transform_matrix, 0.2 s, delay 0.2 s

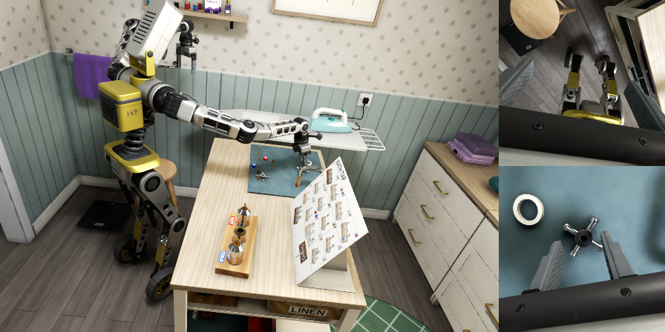R 559 -566 66, 24 -17 -96, -57 -82 0, 44. L 378 143 358, 0 0 -100, 0 -100 0, 110. Base. Camera -662 -1216 852, 66 53 -53, 68 -73 11
right matrix: 0.784 -0.573 0.239 0.559 -0.548 -0.819 -0.167 -0.566 0.291 0.000 -0.957 0.066; gripper: 0.044
left matrix: 1.000 0.000 0.001 0.378 0.000 -1.000 0.000 0.143 0.001 0.000 -1.000 0.358; gripper: 0.110
base: 0.000 0.000 0.000

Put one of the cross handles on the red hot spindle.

right matrix: 0.784 -0.572 0.242 0.560 -0.546 -0.821 -0.170 -0.567 0.296 0.001 -0.955 0.063
left matrix: 1.000 0.000 0.000 0.378 0.000 -1.000 0.000 0.143 0.000 0.000 -1.000 0.358
